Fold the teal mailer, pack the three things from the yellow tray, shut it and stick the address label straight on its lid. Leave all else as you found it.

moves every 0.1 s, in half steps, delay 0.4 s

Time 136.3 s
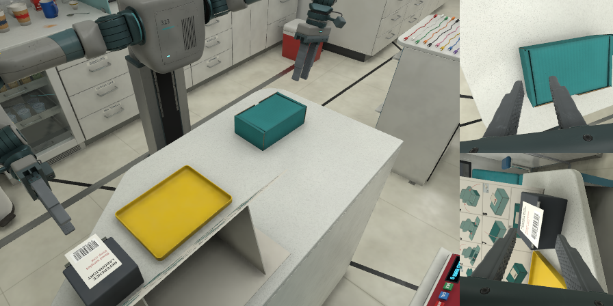C542 R405651360566540436471591528061e310613471 L556636498480596482430473434040e583574595

hold
R520510487
R538524469500498500491
R551526459
R550520456499500502494
R539508465
R528502477500502500492
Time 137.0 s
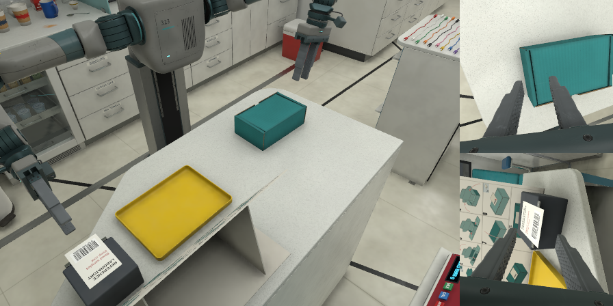C542 R406651360566540436471591528061e310613470 L556636499480596482430473434040e583574595

R516496488
R508494494500500500500
hold
hold
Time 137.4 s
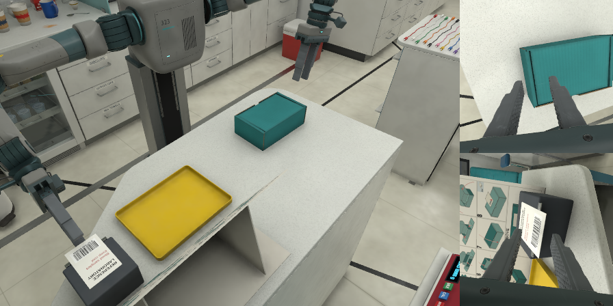C542 R413655353566541437471591528046e317611462 L557637498480596482430473434040e583574595

hold
R499496504500500500471
hold
hold
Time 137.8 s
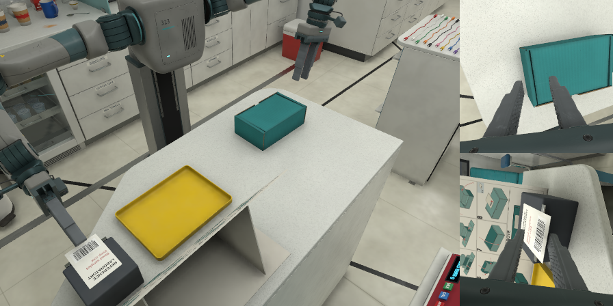C542 R415655351566541437471591528038e319610460 L556636499480596482430473434040e583574595

hold
hold
hold
hold
hold
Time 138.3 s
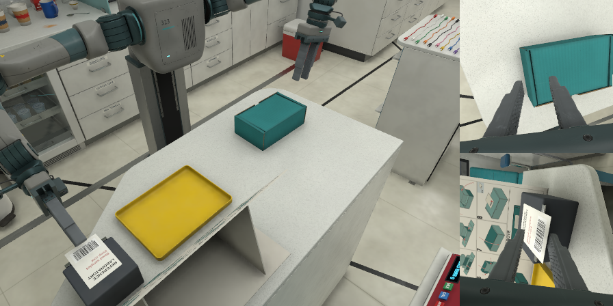C542 R415655351566541437471591529038e319610460 L556636499480596482430473434040e583574595

R501494502498500499493
R501484502
R501470504
R496450507500500500500
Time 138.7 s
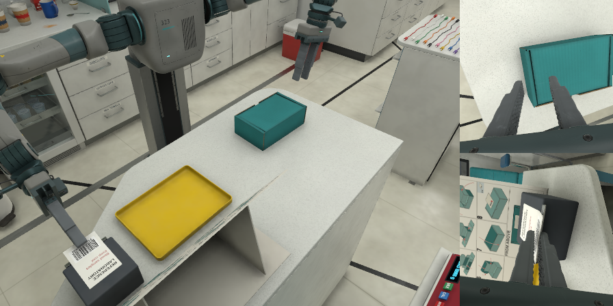C542 R415655351566541437471591529007e319610460 L556637499480596482430473434040e583574595

R492434512
R484414520
R481406524
R482424520
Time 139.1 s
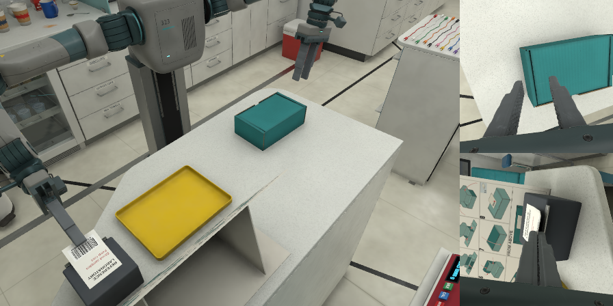C542 R415653351566540437471591528000e319610460 L556637499480596482430473434040e583574595

hold
hold
hold
hold
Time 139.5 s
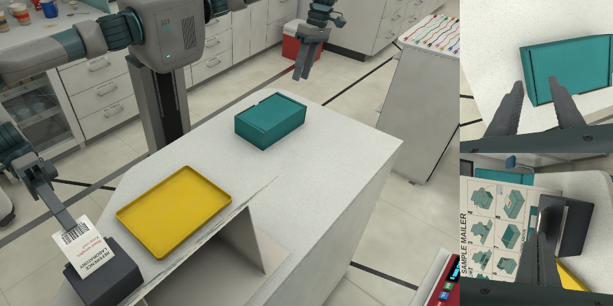C542 R413641353566541437471591528000e316610463 L556636499480596482430473434040e583574595

hold
R533494543
R567492580500502500500
R596490613
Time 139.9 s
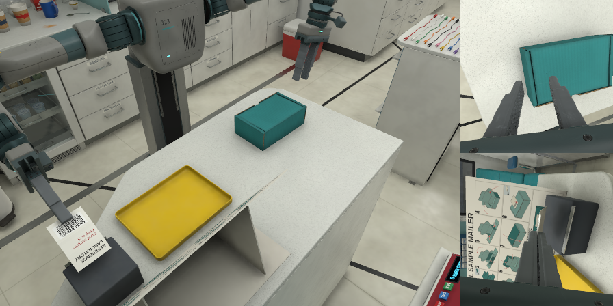C542 R412637354566541437471591528000e315610464 L556637499480596482430473434040e583574595

R605488626
R609486629
R609488629
R609488629498502499500
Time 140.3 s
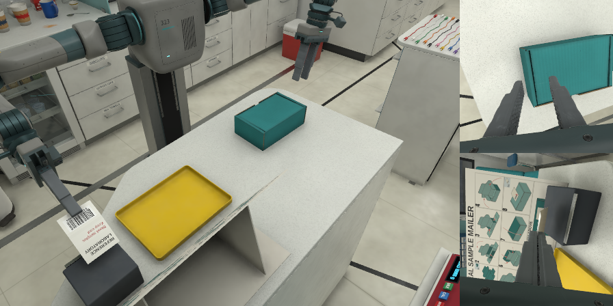C542 R418637360566541437471591529000e314610465 L556637499480596482430473434040e583574595

R609488629
R610488630501502498500e560474444 Le499502496
R609486629501502498500e575466436
R608486631e591458429
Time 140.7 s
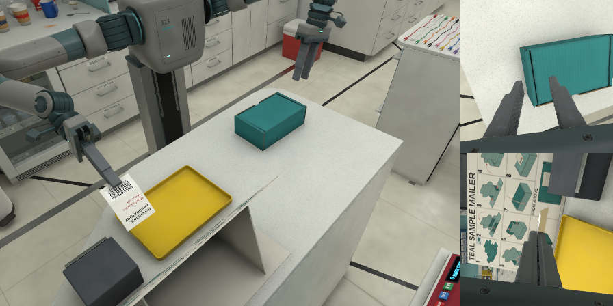C542 R433636378565541436470591529000e315610464 L556636499480596482430473434040e583574595

R610488630e610452421
R619490613e639446415
R629494595500502500500
R637496587
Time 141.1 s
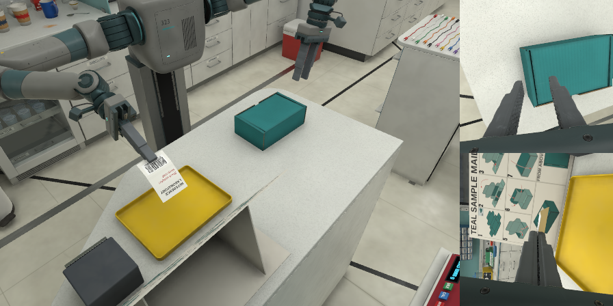C542 R452635399564541435471591529000e323607456 L556637499480596482430473434040e583574595

R642498593e710452427
R644498608e727456443
R639500623e740462461
R633500638500502500500e753466481
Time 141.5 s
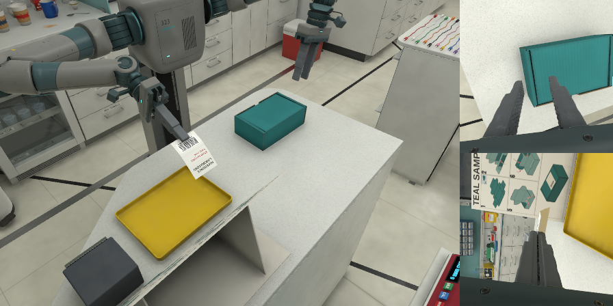C542 R471633416564541435471591529000e342599443 L556636499480596482430473434040e583574595

R621500649e753474502
R606500660e750478526
R590500663e738480548
R571502664e726452576
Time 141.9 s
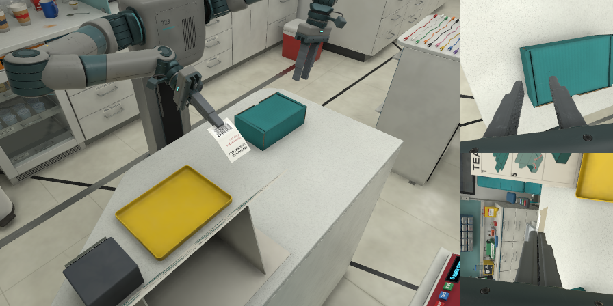C542 R494634432563541434472591529000e376591433 L557637499480596482430473434040e583574595

R560504661e711412605
R563508649e697392632
R569510630498502499500e672392641
R556510589e617426607
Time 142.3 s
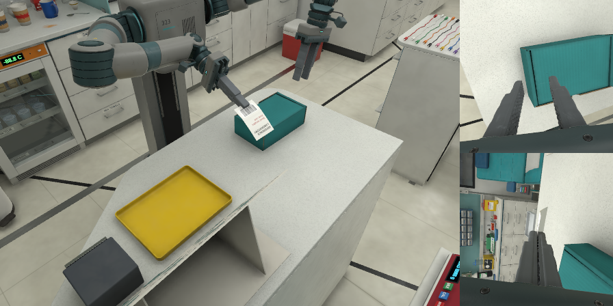C542 R511634456563541434472591530000e415587434 L557637499480596482430473434040e583574595

R532506549e563458564
hold
hold
hold
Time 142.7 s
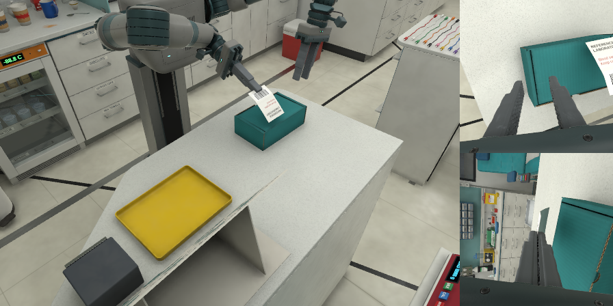C542 R522635479563540433472592529000e448572451 L557637499480596482430473434040e583574595

hold
hold
hold
R496498499
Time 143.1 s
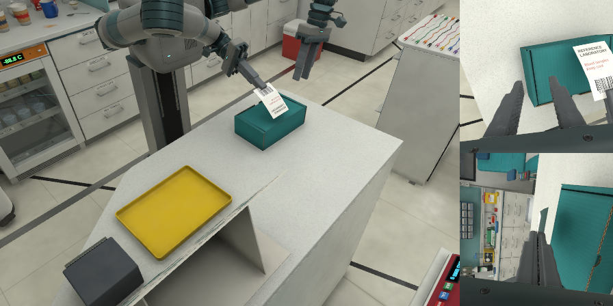C542 R525636483562540433472592529000e456567460 L557637499480596482430473434040e583574595

R494498498
hold
hold
hold
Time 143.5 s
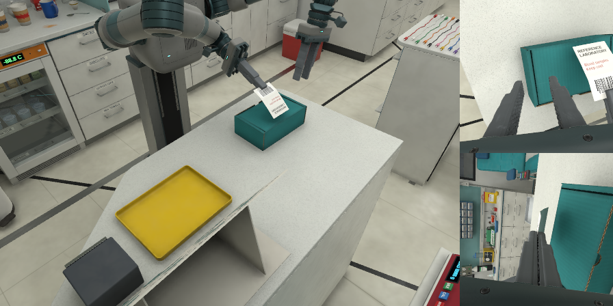C542 R525636483562540433472591529000e456567460 L557637499480596481430473434040e583574596

R496516501e506498508 L480504482506500495500e488488463
R494532500e516494517 L464508460509500490500e474478430
R491542504e525500522 L448512443513500485500
R488544505e530500527 L444512436515500484500
R484544512e532498532 L442514435516500482500
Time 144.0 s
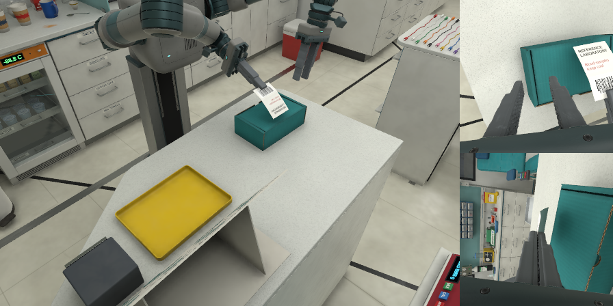C542 R525636483562540433472591529000e456567460 L557637499480596481430473434040e583574596

R483542516e533506528 L443514438516500482500
R485542516e531516521 L441514437515500484500
R486540513502502501500e526530510 L442516440515500484500
R489538509 L443526444512500487500
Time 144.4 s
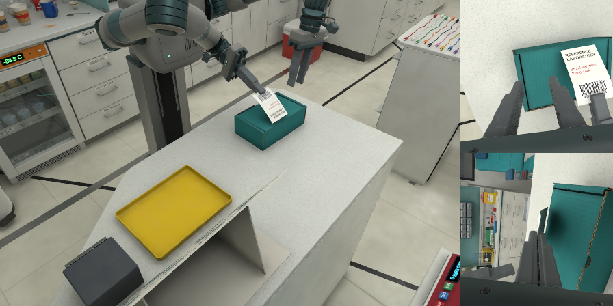C542 R524642483562540433472592529000e459566463 L551638492486598487428481433040e578570584

R490534505 L447538452510502488500
R494528507 L452554463
R496520505 L457564475
L470564487
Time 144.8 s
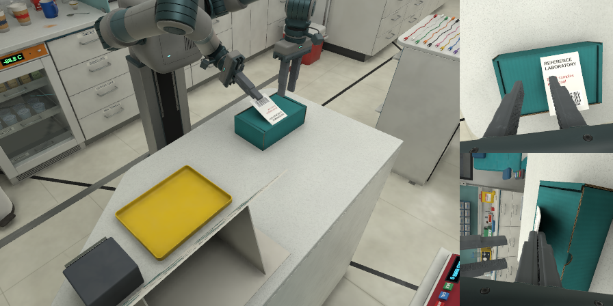C542 R522649485563540433472592529000e464568467 L542641482495600496427494432040e569567566

L480556496
R498498501501500502500 L492544500e501524488
R497494503503500503510 L495534503e500516492
R491488510509500511508
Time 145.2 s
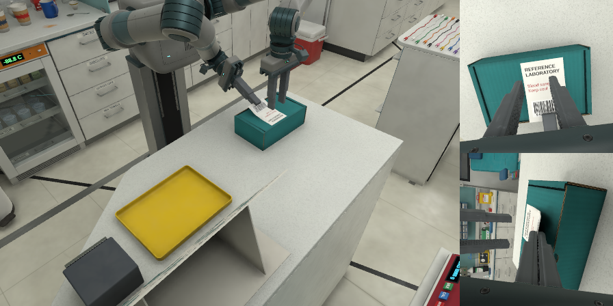C542 R521654486562541433473591530000e467573467 L534648475500600501427500432040e562569555

R482484518518500518510 L498508501
R471480527526500524500 L498506501
R464478529531500530500e431444464 L498502501
R455476510534498526500e407450448 L492488506
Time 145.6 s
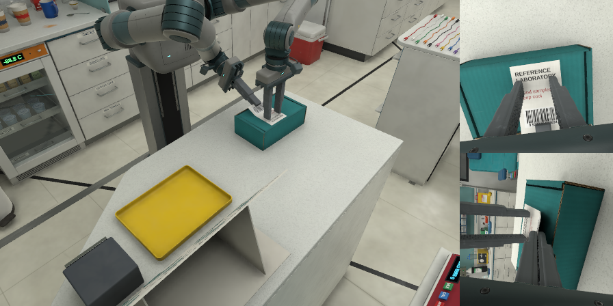C542 R521654486562542433472591531002e467573467 L532657475500600501427500432040e562573552

R450476486533496522507e381460430 L483474516
R442478464532496518500e360474416 L459470542
R440476456532496513508e349484417 L437476565
R439476453530498513500 L441498560
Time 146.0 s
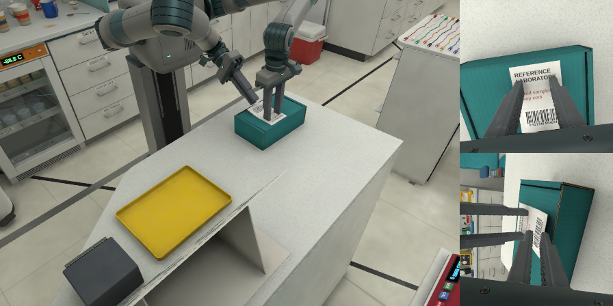C542 R518652489556556439462583541012e460567464 L532657475500600500427500432040e562573552

R441476452530498513508 L461516541
R439478451529498515500 L482530520
R442478450530498513508 L493532509
R440476449530496513500 L499522504
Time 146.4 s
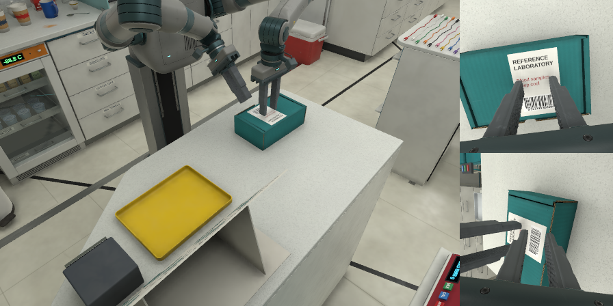C542 R510649485550571451453570554027e441561453 L527654479500600500427500432040e563569555

R439474451530496513508e356516471
R439474451530496513500 L499508504
R444476455530498513509
R459482467
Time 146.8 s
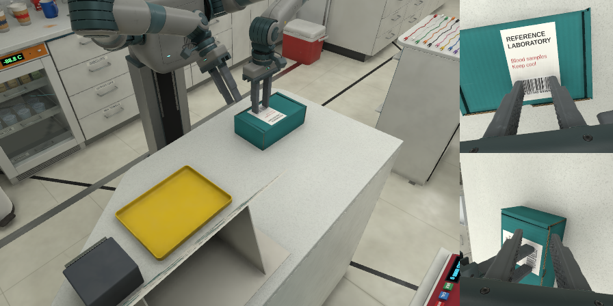C542 R500645478545582464448557563043e417561444 L523658484500600500427500432040e563569556

R478490483513500506500
R491494495
hold
hold
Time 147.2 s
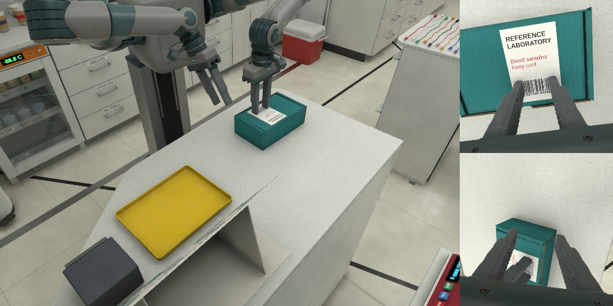C542 R491641470540589478443542570060e395564440 L523658484500600500427500432040e564570556

hold
hold
hold
R501500502
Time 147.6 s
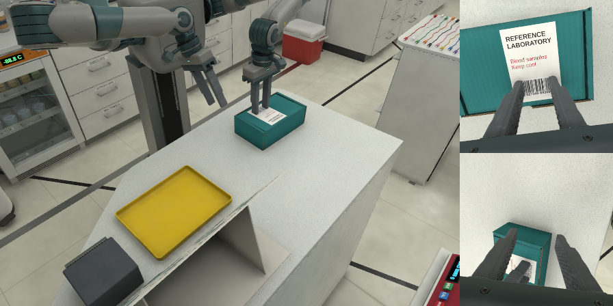C542 R488640467537591484442537573060e389565439 L523658484500600500427500432040e564570556

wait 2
L503478505
L512452510499500502500
L531432515496500505500
L551430525491500510510
L565438533488500513500e548494585
L577446537487500515522
L581448538487500515500
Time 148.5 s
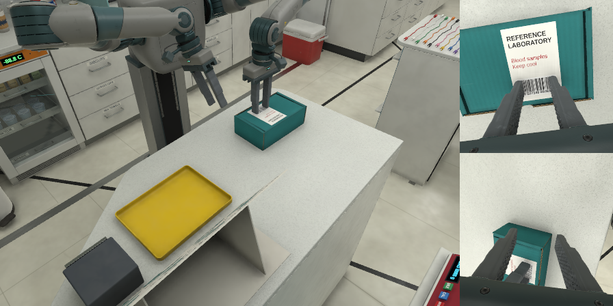C542 R488641467537591484442537573060e389565439 L523656484500600500427500432040e564569557

L581448538487500515512
L581448538486500513500
R499498502 L580448540486500513512
L580450540485500515500e534518585
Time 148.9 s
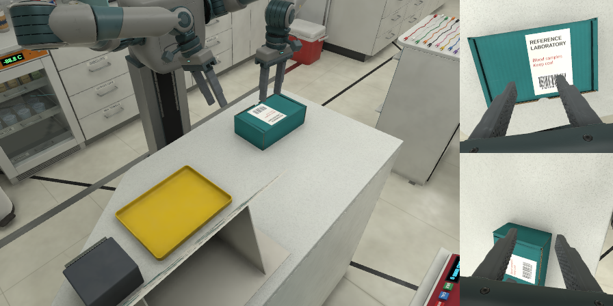C542 R488640467537591484442537573060e389565439 L532646488494600495427492432062e571567569

L577452537488500513514
L557464527491500510500
hold
hold
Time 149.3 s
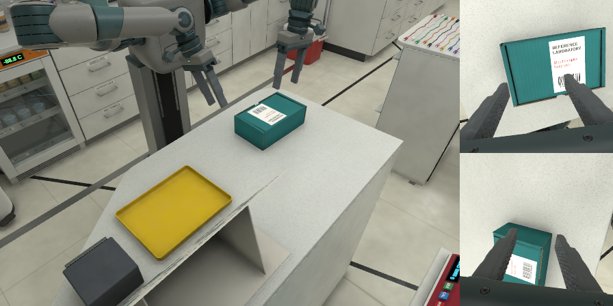C542 R488641467537591484442537573060e389565439 L545638494486598487428481433086e578569584

hold
hold
hold
hold
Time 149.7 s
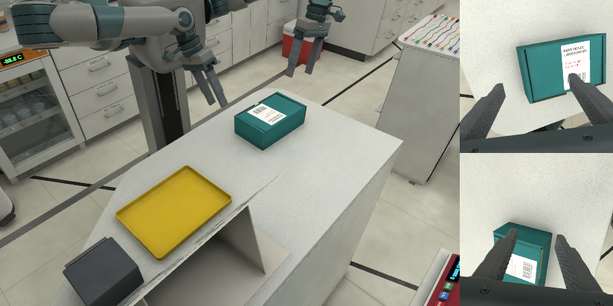C542 R488640468537591484442537573060e389565439 L555632498480596482429473435100e582571595

hold
hold
hold
hold
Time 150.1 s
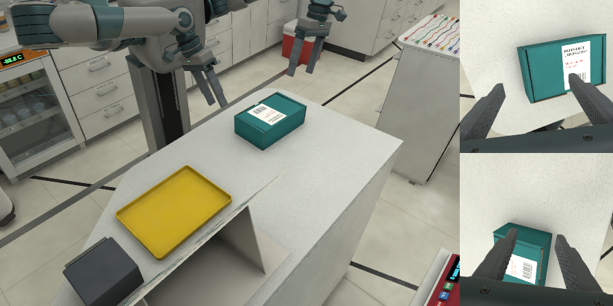C542 R488641467537591484442537573060e389565439 L556632498480596482429473435100e582571595

hold
hold
hold
hold
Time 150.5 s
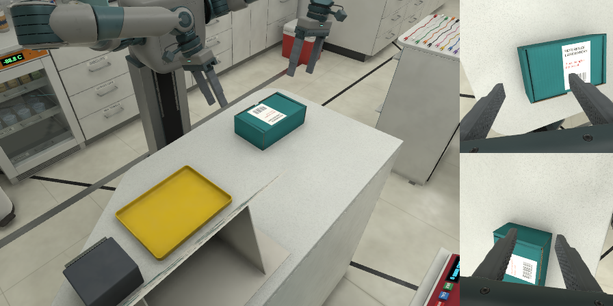C542 R488640467537591484442537573060e389565439 L556632498480596482429473435100e582571595

hold
hold
hold
hold
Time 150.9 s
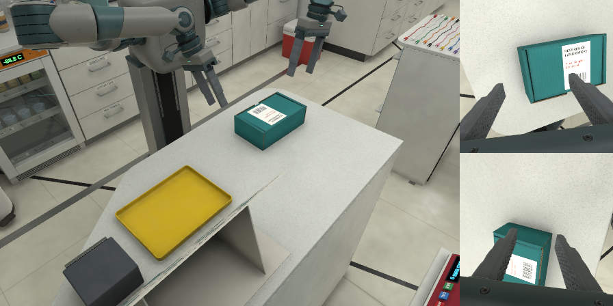C542 R488640467537591484442537573060e389565439 L556632498480596482429473435100e582571595

done
